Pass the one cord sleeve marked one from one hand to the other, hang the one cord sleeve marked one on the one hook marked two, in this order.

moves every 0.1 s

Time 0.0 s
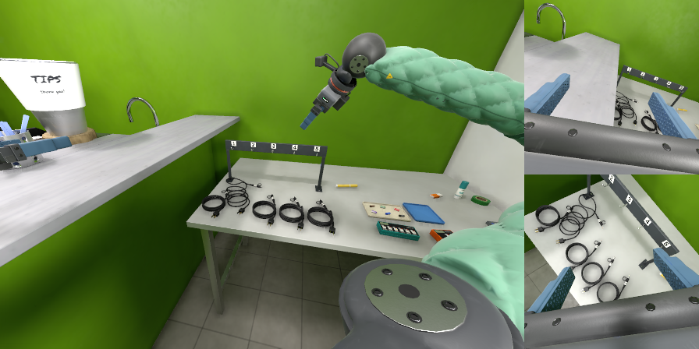C527 R540528408471573561561465571110e662532320 L390528340515507599599491486110e324518173

R500498498500500500493 L500499498
R494509505500500501500
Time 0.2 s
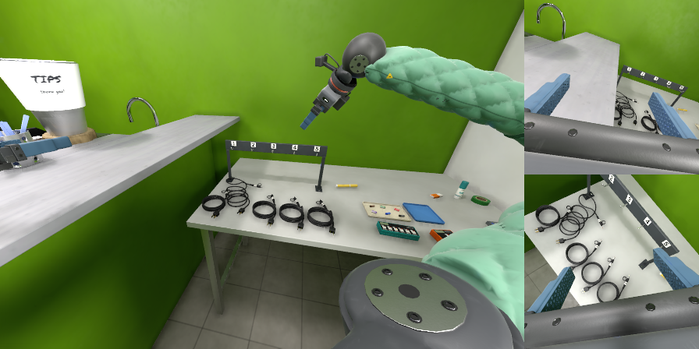C527 R540528408470573561561465571104e662532320 L390528340515507599599491486110e324518173

R484525516500501504486
R476537524500501506500
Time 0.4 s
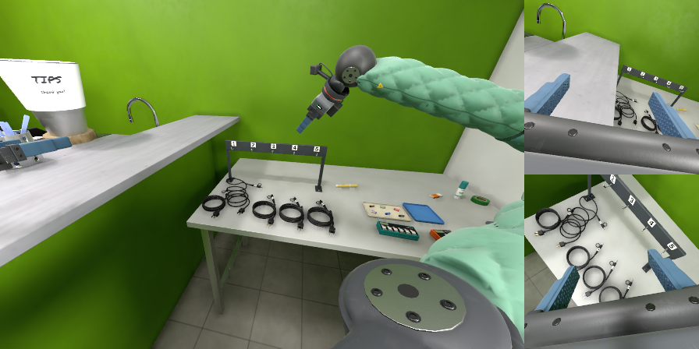C527 R536535412469572561563467571096e661532323 L390528340515507599599491486110e324518174

R474540527500501506493
R475540527500501506500
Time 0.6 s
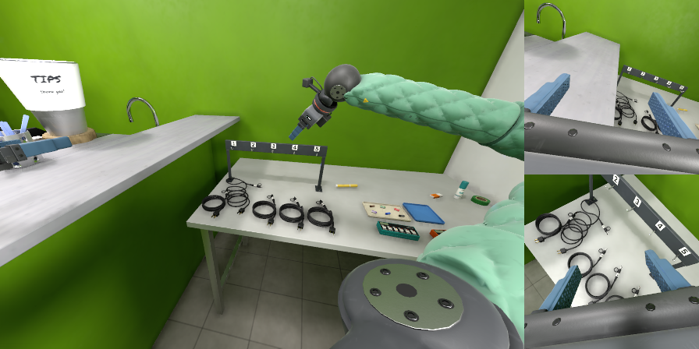C527 R531544418466571561564470570089e659533327 L390528340515507599599491486110e324518173

R475539526500501506493
R476538525500501506500
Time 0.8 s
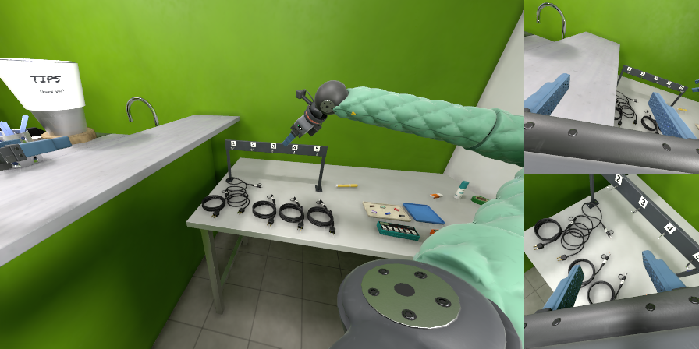C527 R526552424463570561566473570082e657535331 L390528339515507599599491486110e324518173

R475539525500501506493
R475538526500501506500 L500498498
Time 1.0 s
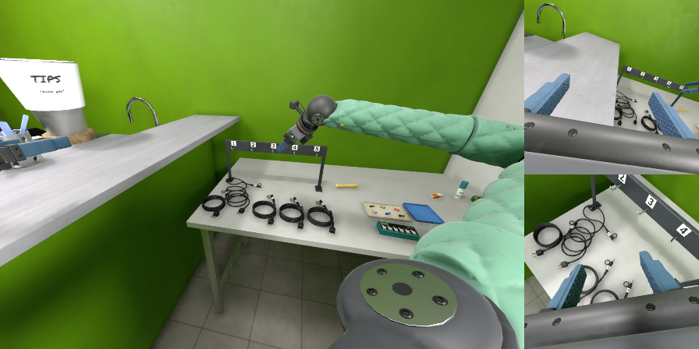C527 R522558428462569561567475570075e654536337 L390528339515507599599491486110e324518173

R475538528500501506493
R475539529500501506500
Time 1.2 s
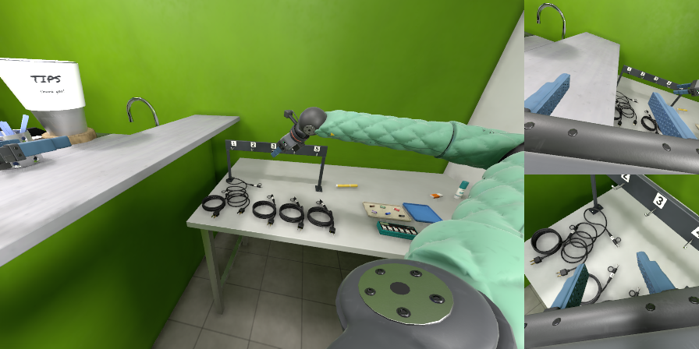C527 R516568436459567561569479569068e651539343 L390528339515507599599491486110e324518173

R475538528500501506492
R475538528500501505500
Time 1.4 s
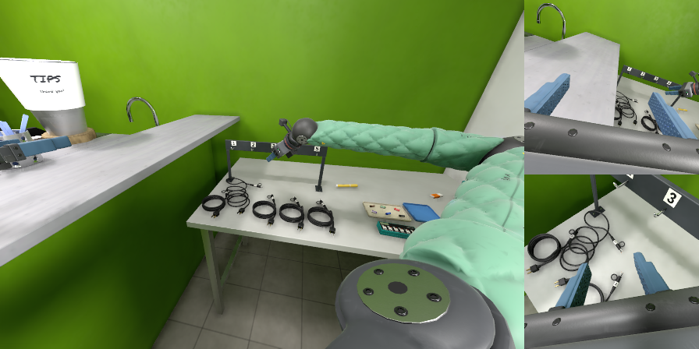C527 R510577442456566561570482569060e648542348 L390528339515507599599491486110e324518173

R476536529499500505492
R475537530499500505500
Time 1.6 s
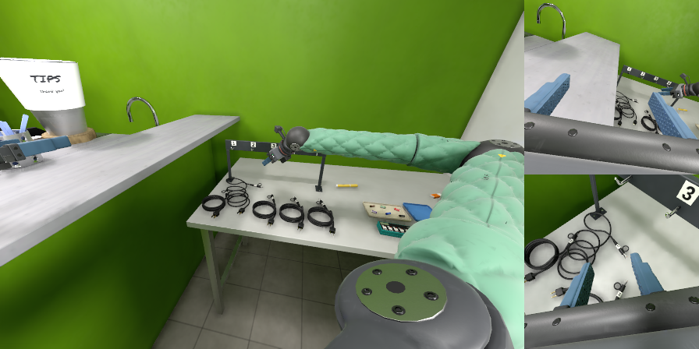C527 R506583446454565561571485569052e644546355 L390528339515507599599491486110e324518173

R476536529499500505492
R476536529499500505500
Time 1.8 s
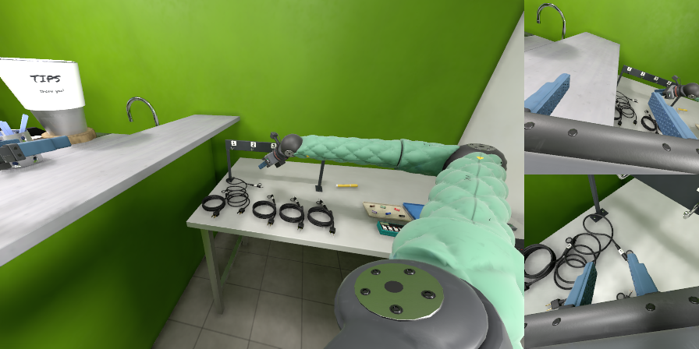C527 R500593454452564560571489569044e640550360 L390528339515507599599491486110e324518172

R476535530499500504500
R482526522499500503500
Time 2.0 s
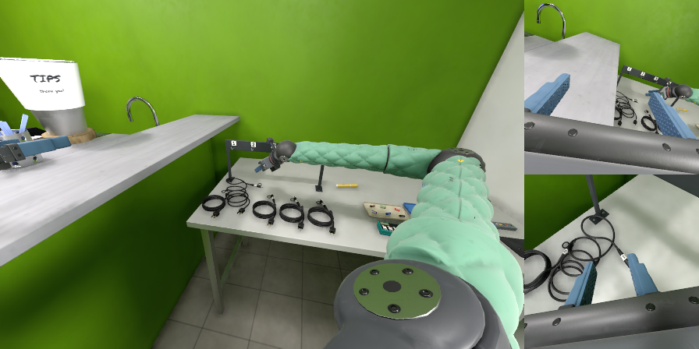C527 R495600461450563559571492570044e635555366 L390528339515507599599491486110e324518172

R491512510500500502500
hold
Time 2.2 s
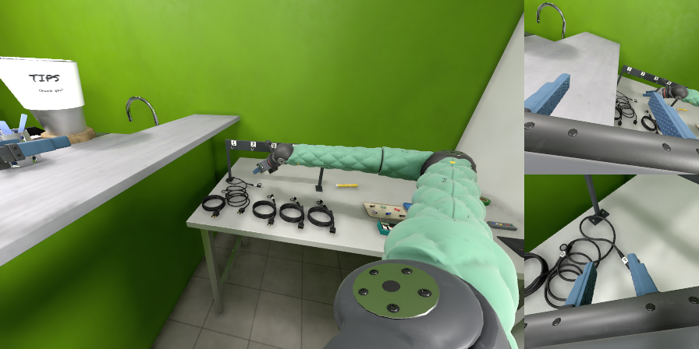C527 R494603462449563559571492570044e633557367 L390528339515507599599491486110e325518172

hold
R501496498 L500498498
